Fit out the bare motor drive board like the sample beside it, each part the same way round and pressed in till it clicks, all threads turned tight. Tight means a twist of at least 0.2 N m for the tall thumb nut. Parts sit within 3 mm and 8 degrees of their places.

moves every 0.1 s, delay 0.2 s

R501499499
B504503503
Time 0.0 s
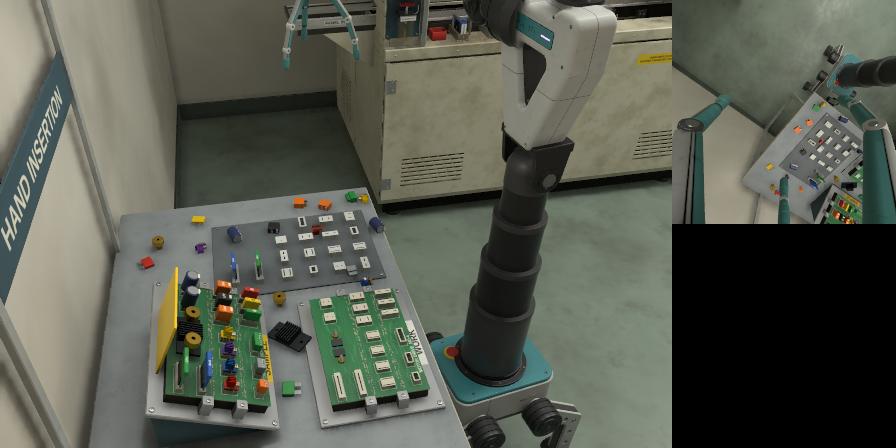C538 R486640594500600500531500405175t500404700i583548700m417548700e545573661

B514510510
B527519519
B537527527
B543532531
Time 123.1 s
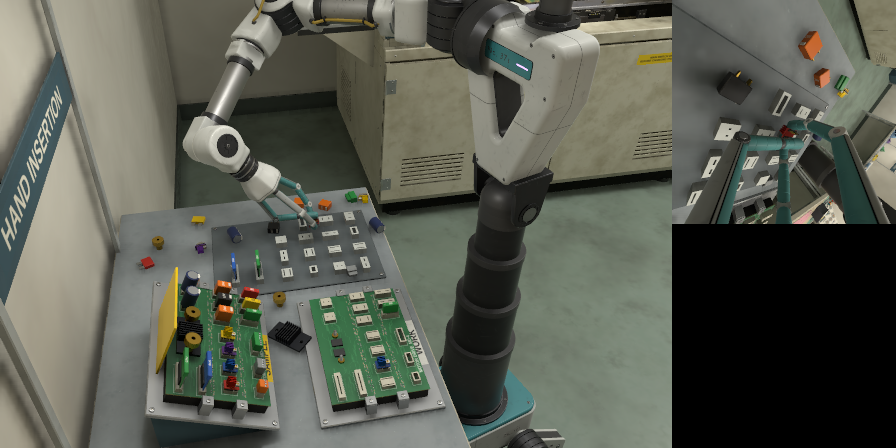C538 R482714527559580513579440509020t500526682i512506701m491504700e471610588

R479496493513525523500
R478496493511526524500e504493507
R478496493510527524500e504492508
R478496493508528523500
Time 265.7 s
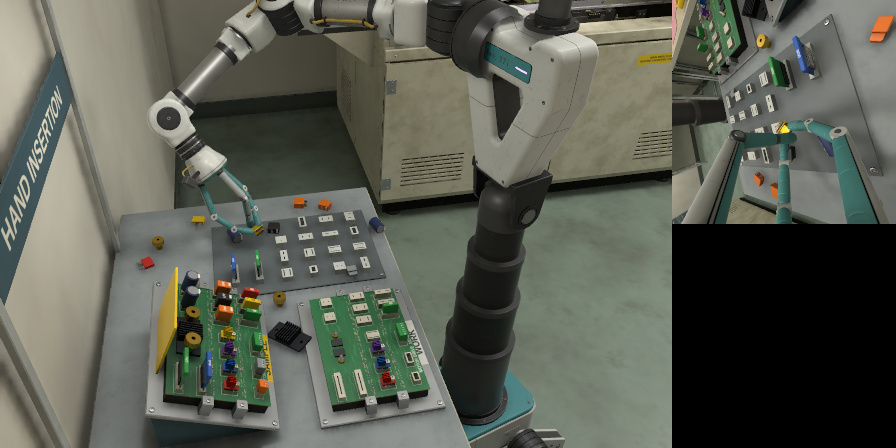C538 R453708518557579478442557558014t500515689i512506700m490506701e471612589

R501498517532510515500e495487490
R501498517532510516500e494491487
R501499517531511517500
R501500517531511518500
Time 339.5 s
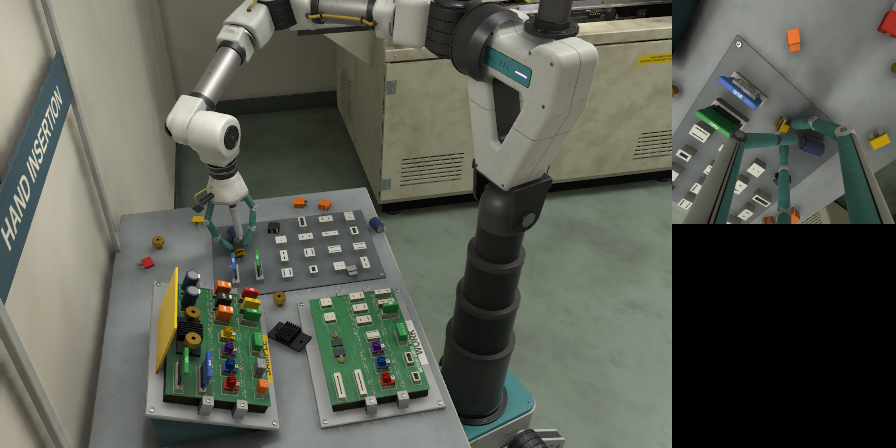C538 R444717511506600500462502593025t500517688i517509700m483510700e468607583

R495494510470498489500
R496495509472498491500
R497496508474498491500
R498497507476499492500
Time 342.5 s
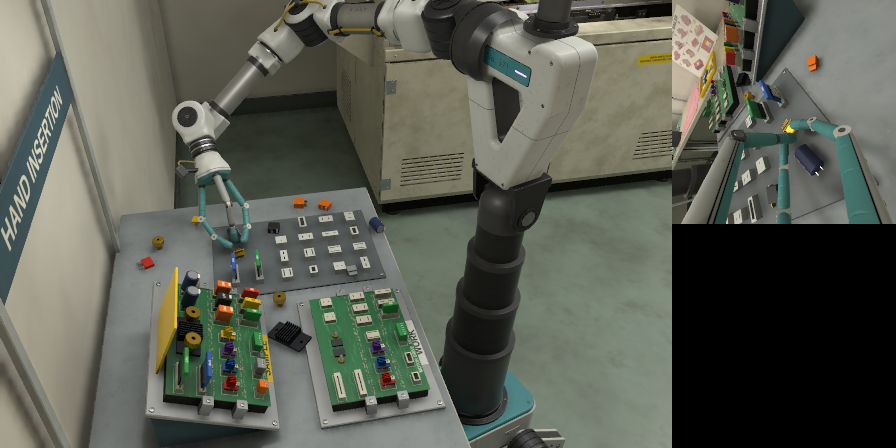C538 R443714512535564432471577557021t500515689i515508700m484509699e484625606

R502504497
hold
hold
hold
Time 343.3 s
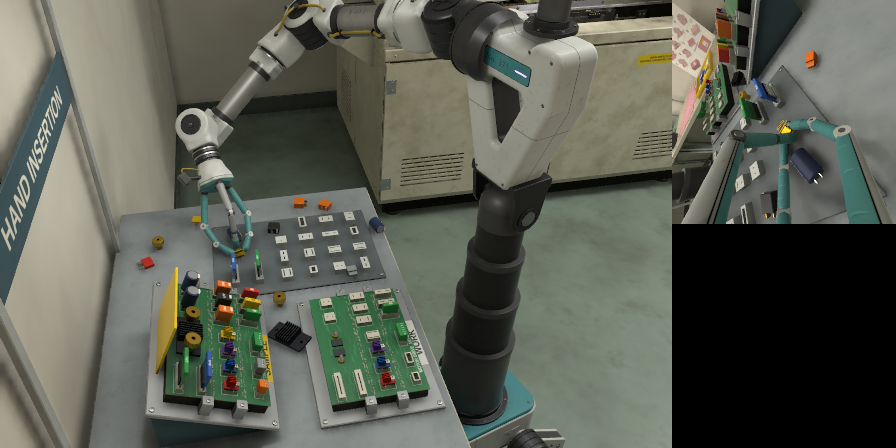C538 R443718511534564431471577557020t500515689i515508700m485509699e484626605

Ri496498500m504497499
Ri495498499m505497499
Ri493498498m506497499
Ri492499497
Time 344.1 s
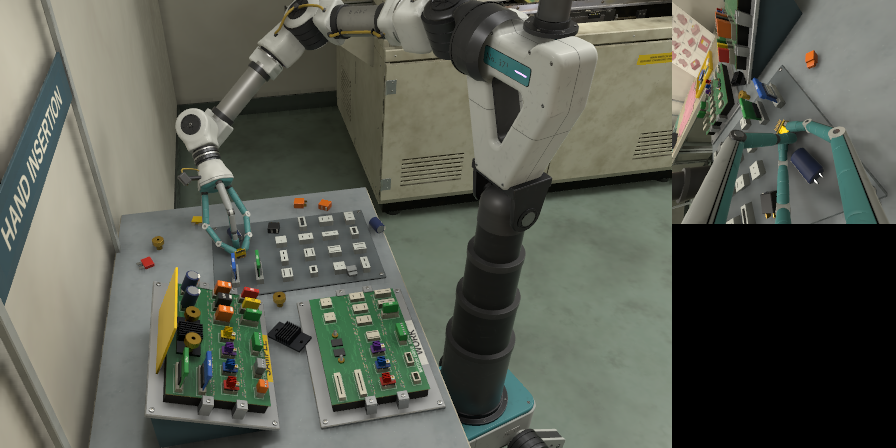C538 R443718511534564431471577557014t500515689i510504700m488505701e484626605

hold
R502495500
R502491500
R501488500
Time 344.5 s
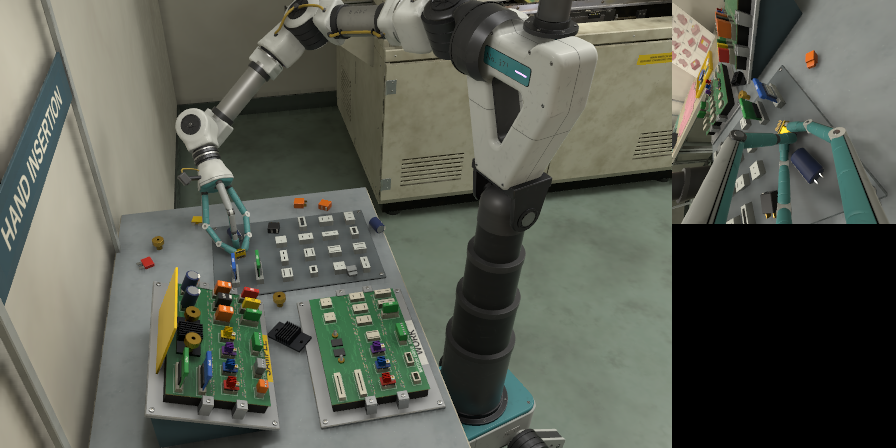C538 R443718511534564431471577557014t500515689i510506700m488507701e484626605

R501487500
R501490500
hold
hold
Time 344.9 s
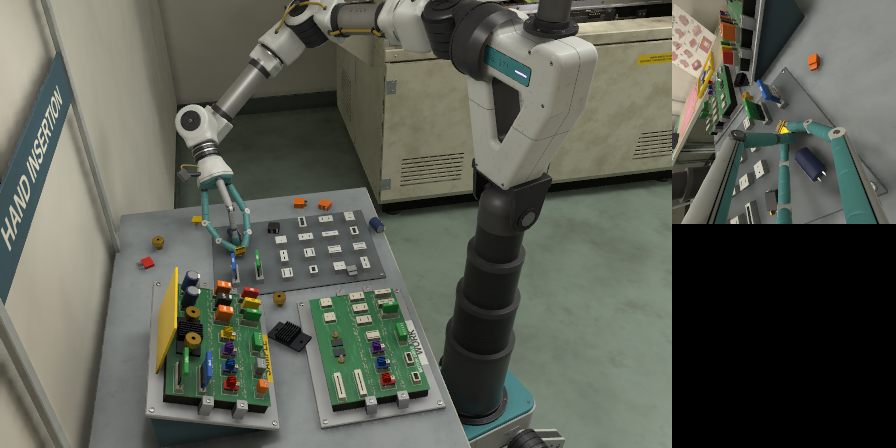C538 R444715511534564431471577557015t500515689i510506700m488508702e485625606

hold
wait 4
R502486500502501498500e499492501
R502475503504503494500
R503474507509508488500
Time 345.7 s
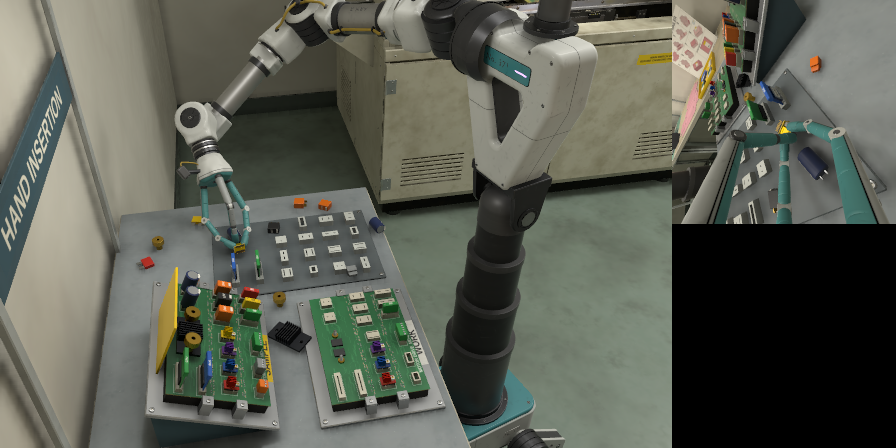C538 R443714511534564431471577557015t500515689i510506700m488508702e485625606

R504483512514512481500
R505492516517515477500
R504497518519516475500
R505499518520517475500
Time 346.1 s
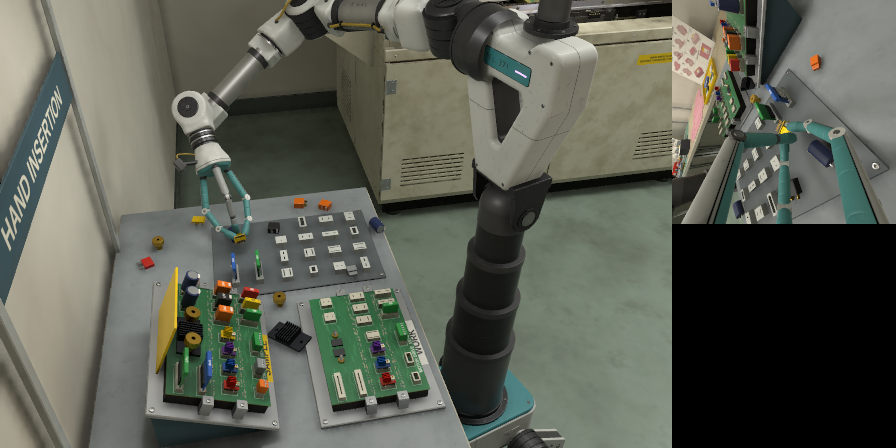C538 R444708513537566434483574565015t500515689i510506700m488508702e485621608

R505499518521517475500
R505499518522517476500
R505499517523517476500
R505500517524518477500e490494489
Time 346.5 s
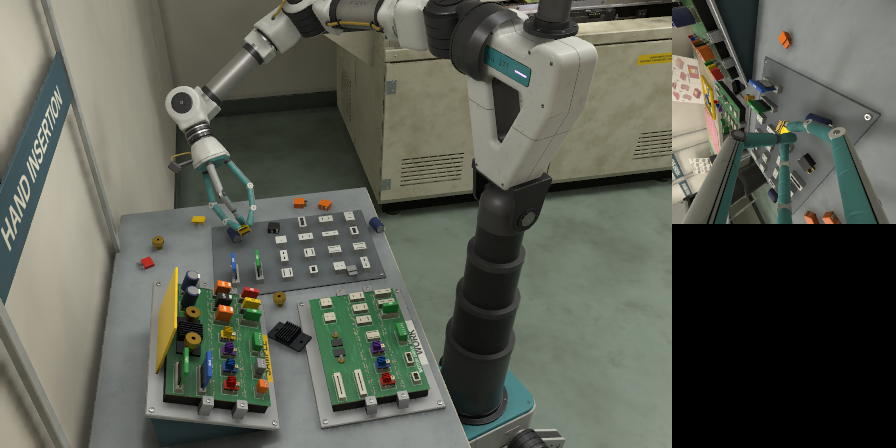C538 R445707519543568440511562578015t500515689i510506700m488508702e483619606

R505500517524518477500
R505499518524518478500
R505499518525518479500
R505499518525518480500
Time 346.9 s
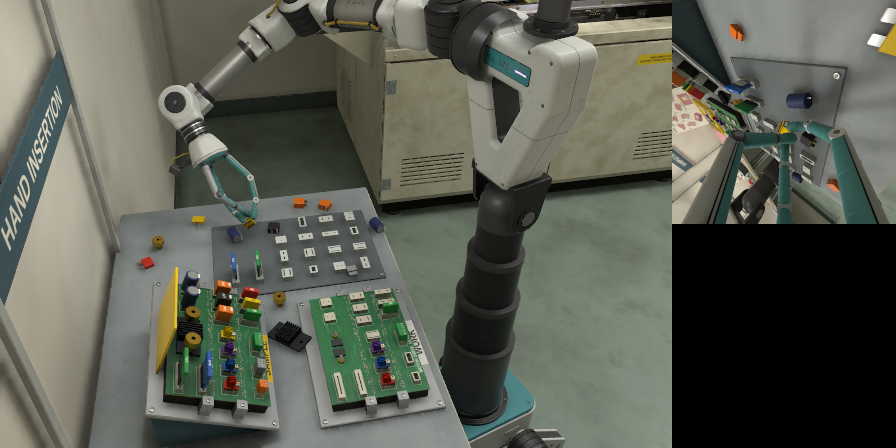C538 R447708526551570450543530585015t500515689i510506700m488508702e481617603

R505500518526518480500
R506500517526518481500
R505500517527518481500
R506500517527517482500
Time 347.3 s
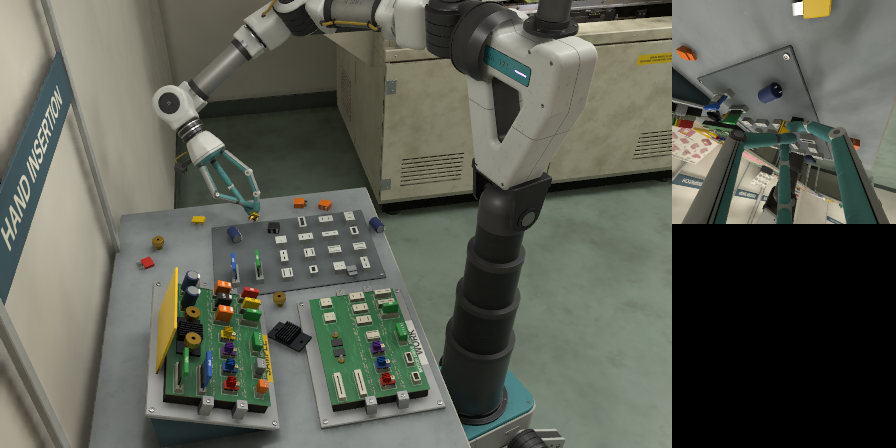C538 R448708532557570457561499579015t500515689i510506700m488508702e479616601

R505499518528517483500
R506500518528517484500
R505500518529517484500
R506500517529517485500
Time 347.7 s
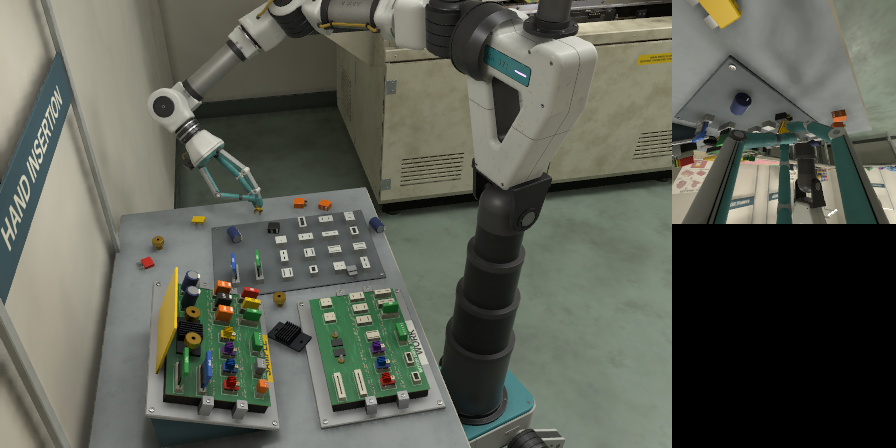C538 R450709539565569467572460557015t500515689i510506700m488508702e476616597

R505500517529517485500
R505500517529516486500
R506501516528515487500
R505507514526513489500e494514485
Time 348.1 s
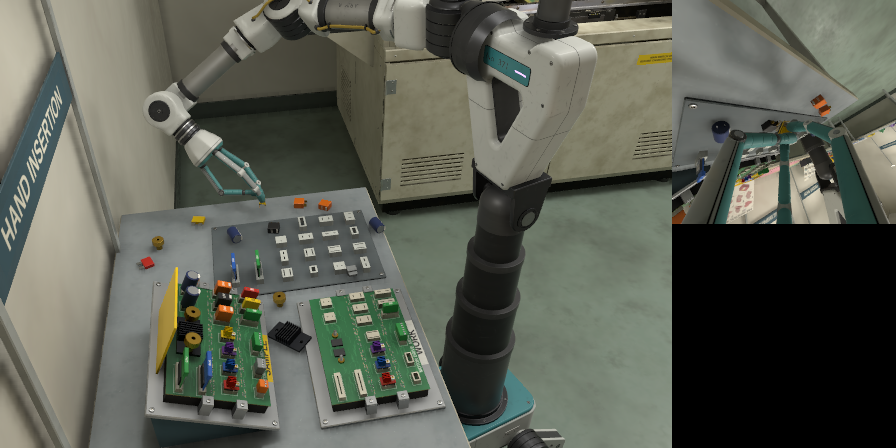C538 R452709545571567476571435526015t500515689i510506700m488508702e474616594

R505514512522511492500e494520486
R504523508515507495500
R503527504
R503522501
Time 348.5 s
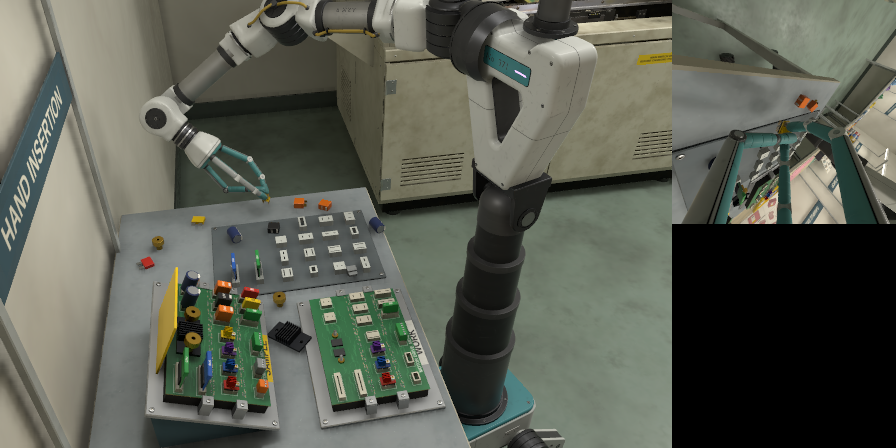C538 R453710550575563482564423498015t500515689i510506700m488508702e472619590

R502513500
hold
hold
hold
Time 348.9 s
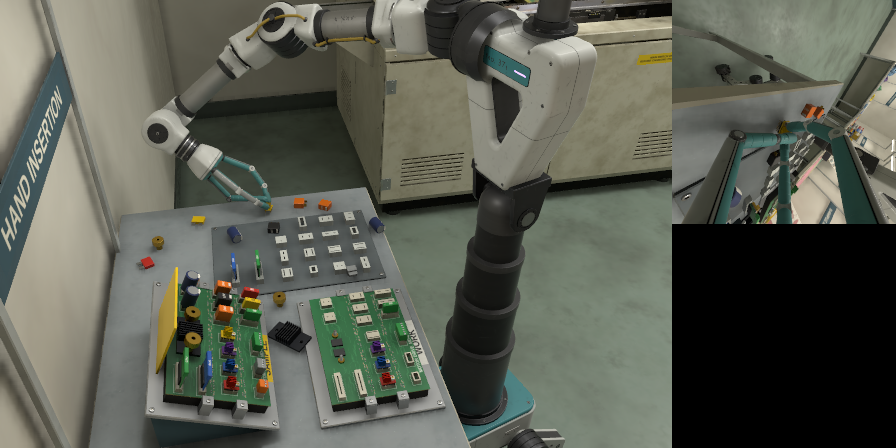C538 R454718552577562485561422487015t500515689i510506700m488508702e471624586

Ri503502500m496502500
Ri503501499m497502499
R502499499
R502499499500501500500i504502500m497502500
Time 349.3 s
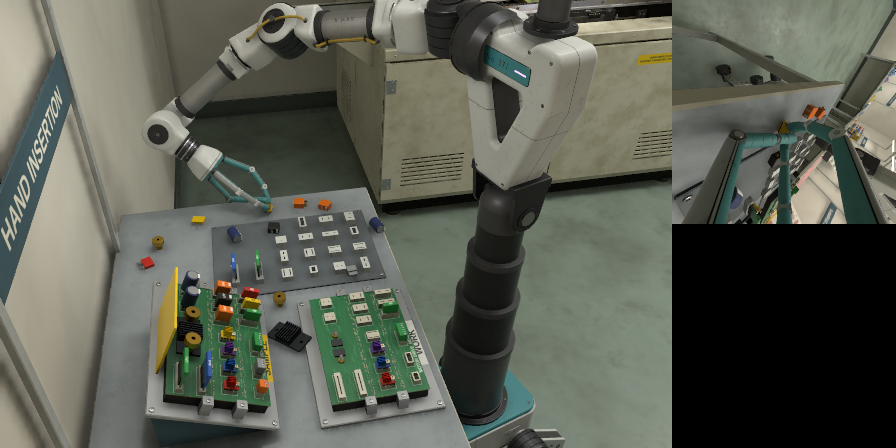C538 R454719552577563485561422487016t500515689i510507700m487508702e471624586

Ri505502500m498501500
Ri504502500m498500499
hold
hold
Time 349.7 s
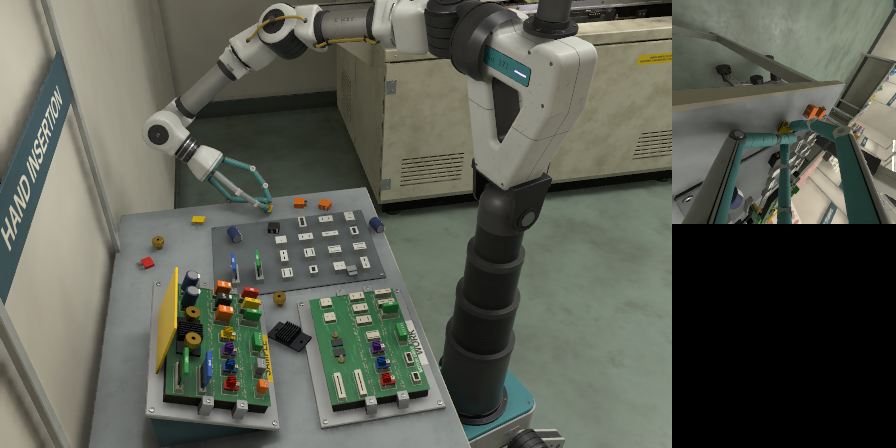C538 R454719552577563485561422487022t500515689i515509700m484511701e471624586

hold
R496486500499497502500
R492475500498494504500
R494473498496487509500
R500480495494479514500
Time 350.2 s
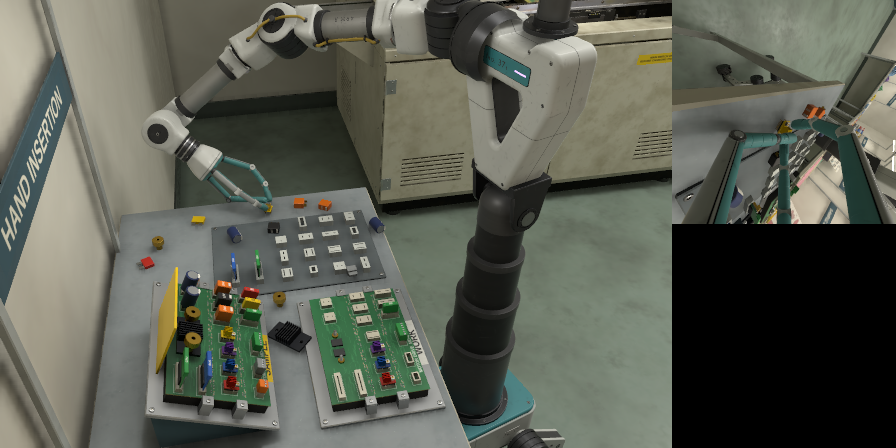C538 R453718552576563485562422488024t500515689i517510700m483510700e471624586

R505488493493473517500
R507492491493469517500
R508493490494467516500
R508494489496466515500
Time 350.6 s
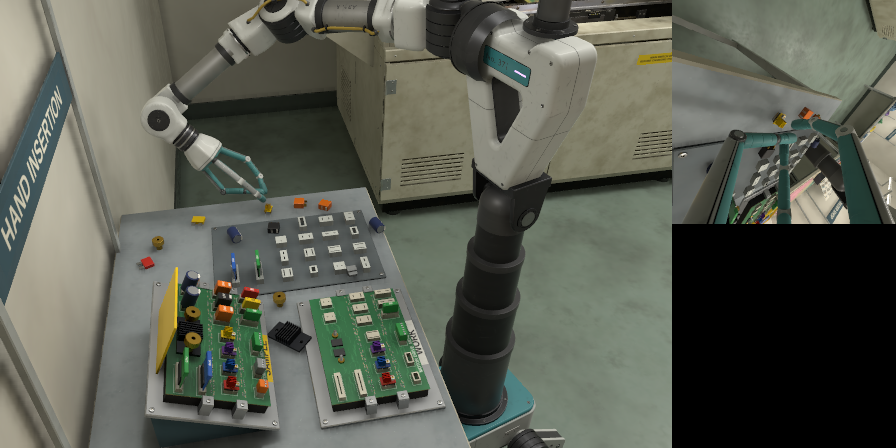C538 R452712552568573497573432508024t500515689i517510700m483510700e472616590

R508494489497465513500e498481498
R508495490498465511500
R508495490500464509500
R508496490502464507500e495496491
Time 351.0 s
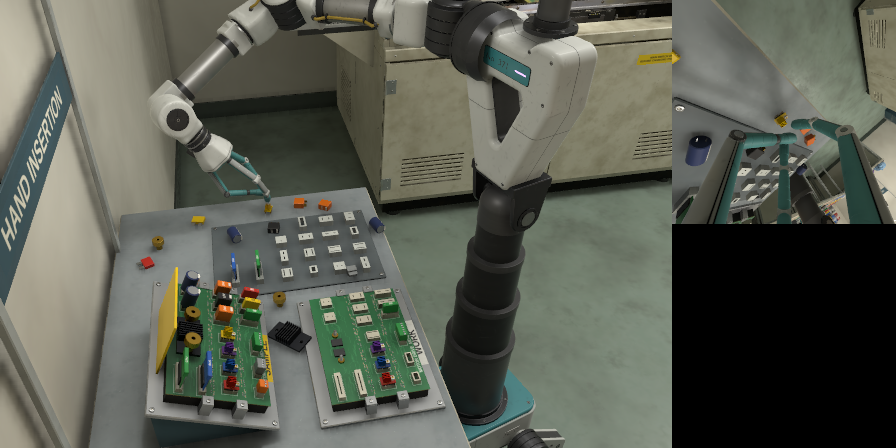C538 R453712550553583516574445539024t500515689i517510700m483510700e473610592

R508496490503464505500
R508496490505464503500
R508497491506466502500
R508497491507468501500
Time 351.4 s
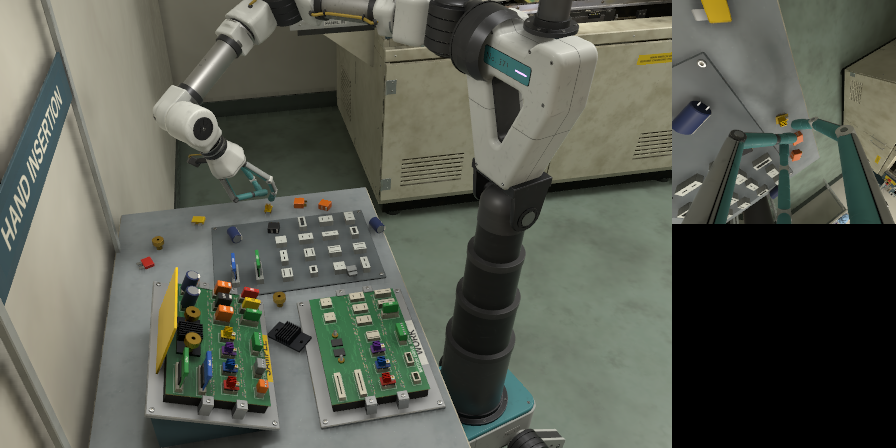C538 R454711548536586536556450565024t500515689i517510700m483510700e471606589

R508498492508471499500
R507498493508473498500
R506498494508475497500
R506499495508478497500
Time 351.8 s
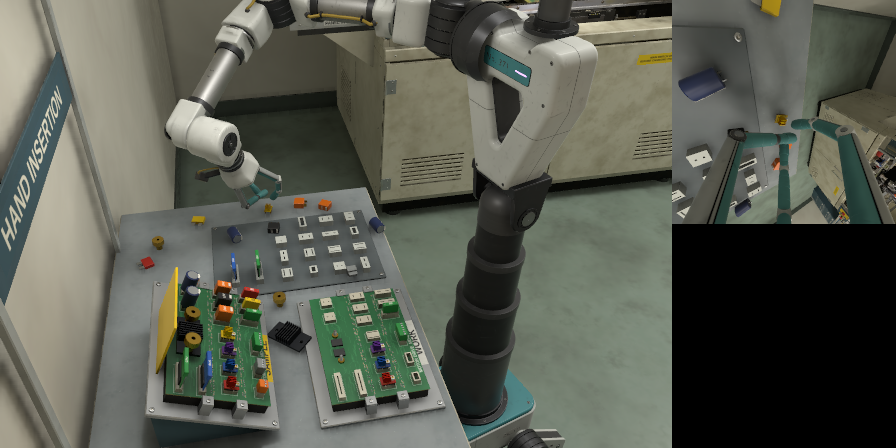C538 R455710547521584550534445576024t500515689i517510700m483510700e468605582

R505505498507483498500
R505510500505489498500
R503510502503494499500
hold
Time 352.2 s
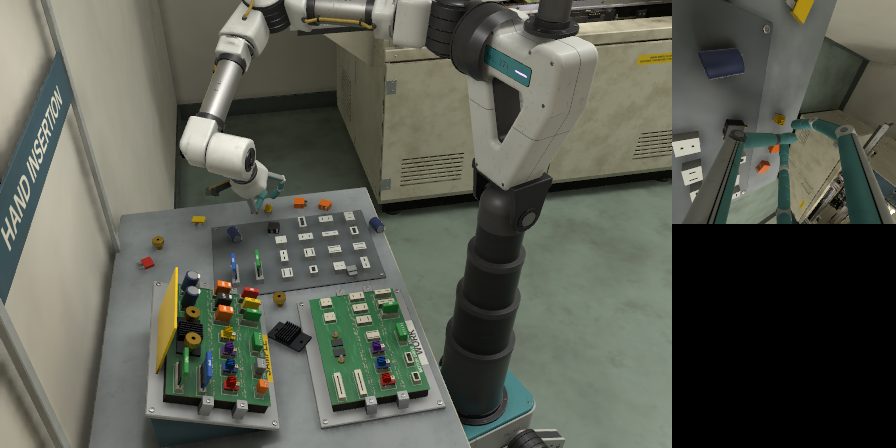C538 R455711546509578562511437577024t500515689i517510700m483510700e465605575

hold
hold
hold
Rt500497502i499499500m502499500
hold
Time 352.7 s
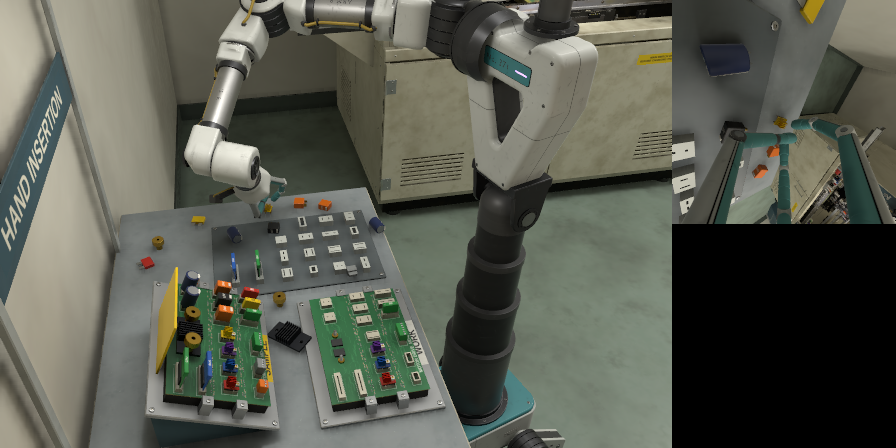C538 R456713547507577564508436576024t500515689i517510700m483510700e464606572

Rt500498501
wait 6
R502504501
R502508502
R503513503
R502513504
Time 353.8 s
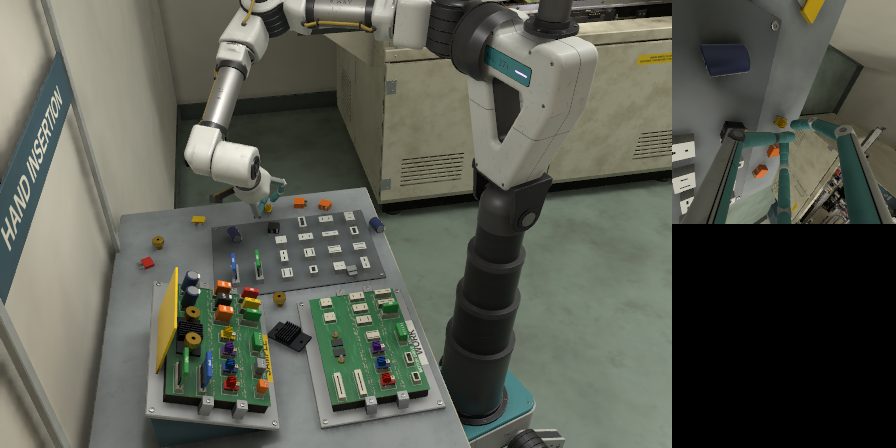C538 R456713547507577564508436576020t500513691i516509700m485509700e464606572

R502512504
R502508503
R502505502
hold
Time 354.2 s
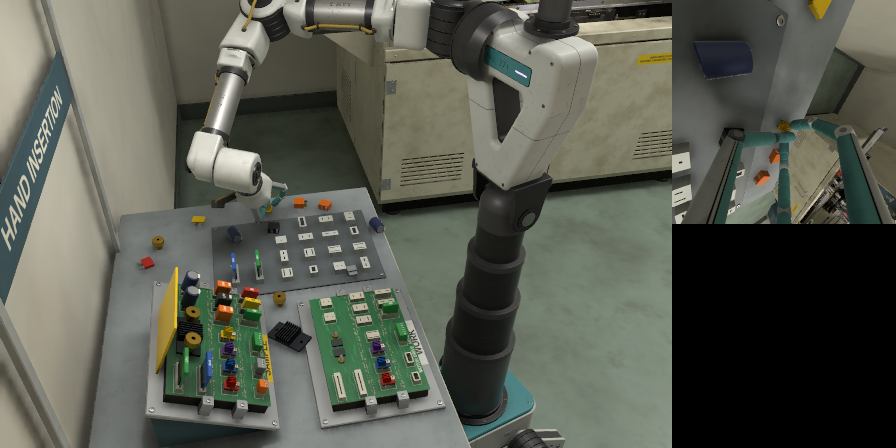C538 R456718548507577564508436576020t500513691i516509700m485509700e464609572

hold
R501499499
hold
hold
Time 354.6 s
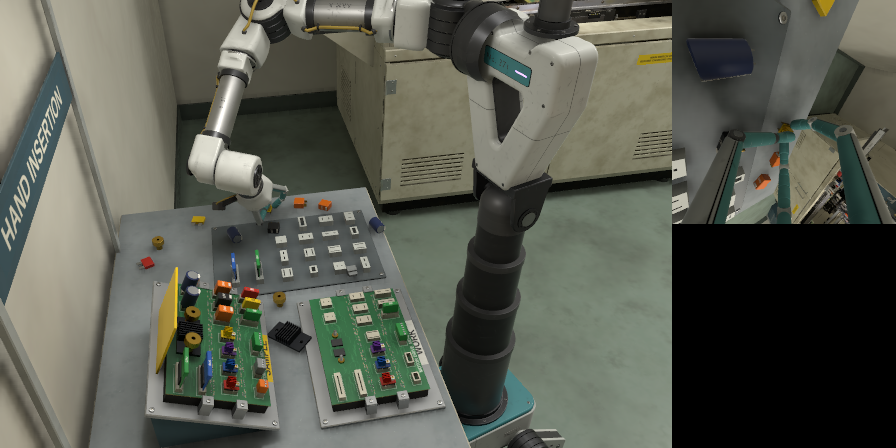C538 R456719549507577564508436576020t500513691i516509700m485509700e464609572

hold
Ri496498501m505497501
hold
Ri495497501m505497500
Ri494496499m506496499
Ri493496499
Ri492496498m508496498
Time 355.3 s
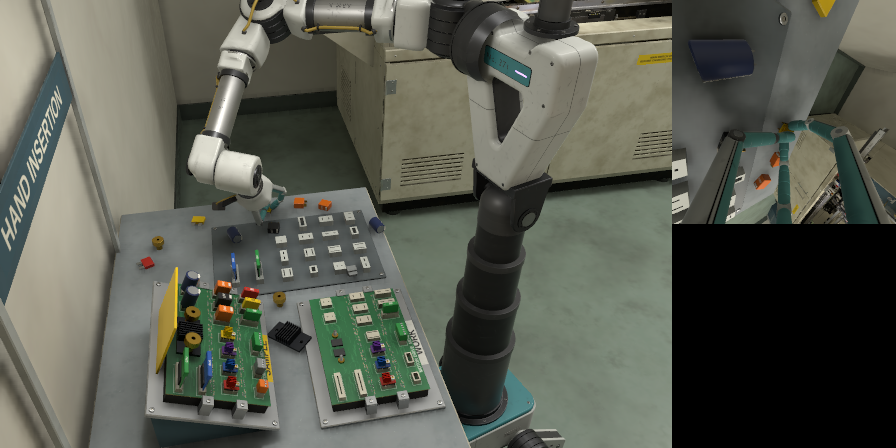C538 R456719549507577564508436576014t500513691i512507701m489506701e464609572

Ri491497498m509496497
Ri489497497m511497497
Ri488498496m512498496
hold
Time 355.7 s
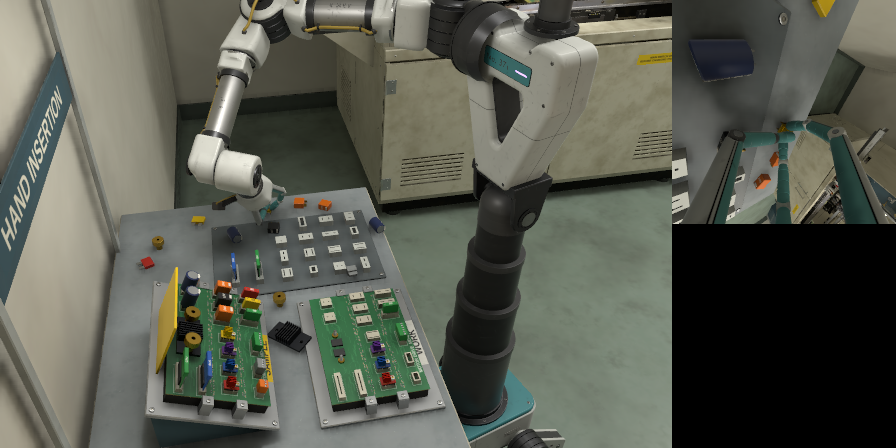C538 R456719549507577564508436576010t500513691i510505701m490504701e464609572

Ri487499496m513500496
hold
hold
R501495500
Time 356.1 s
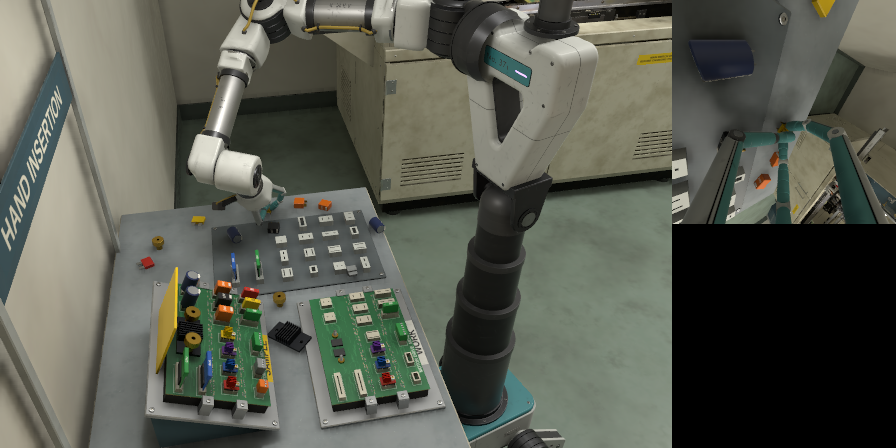C538 R456719549507577564508436576010t500513691i510505701m490504701e464609572

R502491500e501495503
R501488500e501492504
R502487500
R501490500
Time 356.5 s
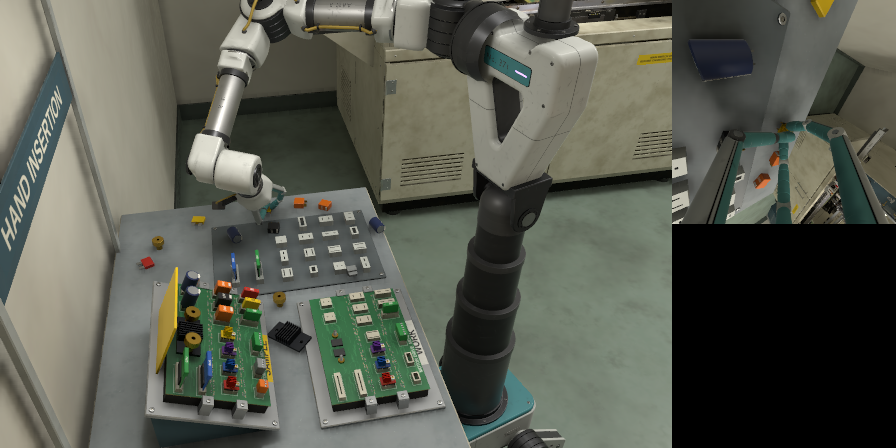C538 R456719549507577564508436576010t500513691i510505701m490505701e464609572

hold
hold
hold
hold
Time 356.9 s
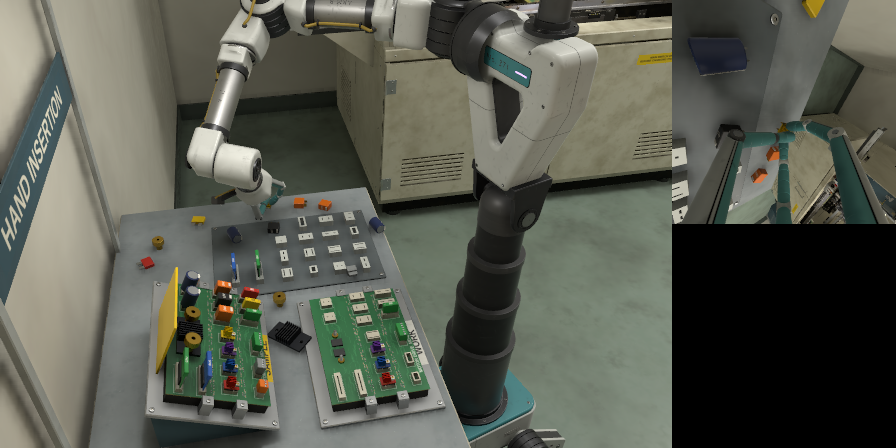C538 R456715549507577564508436576010t500513691i510505701m490505701e464607573

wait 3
R504485494499501500500
R508473487499504501500
R516471468496510502500
R526479449495517503500
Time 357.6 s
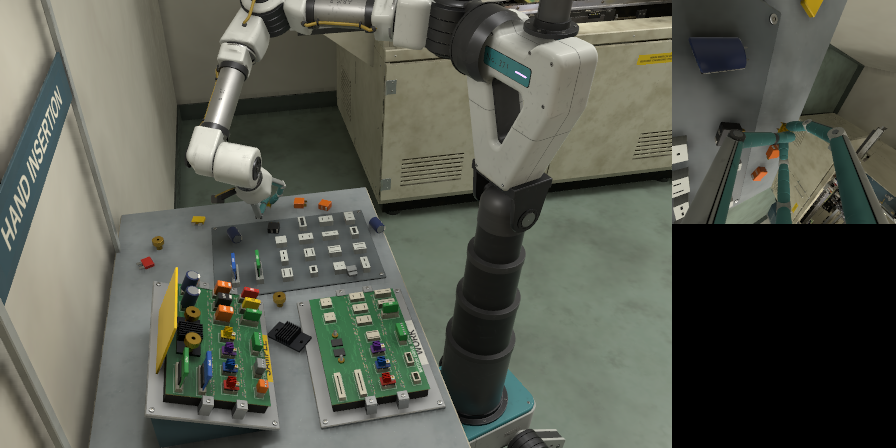C538 R456713548507577563509436576010t500513691i510505701m490505701e464606573

R533486435494522503500e492503473
R536490428494524503500e491507466
R537491427494525502500e492507466
R537491427495526501500e493509465
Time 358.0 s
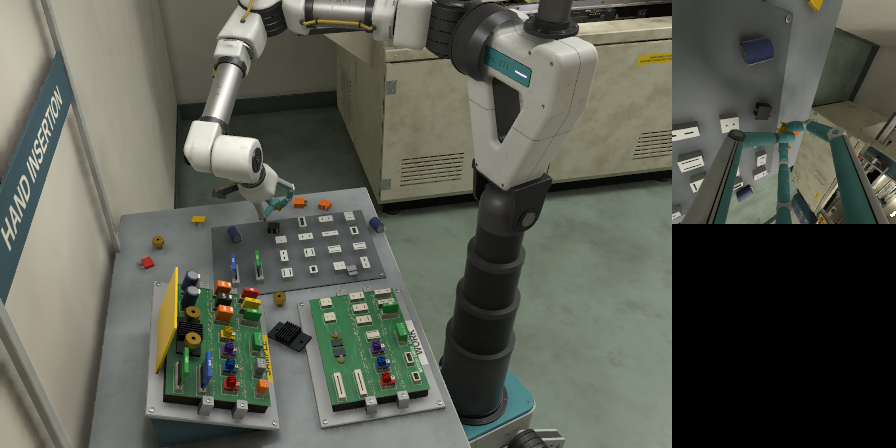C538 R465707532515581557524441577010t500513691i510505701m490505701e463605569

R537492427495526500500
R537492426496526500500
R537492426497527499500
R537492427498527499500
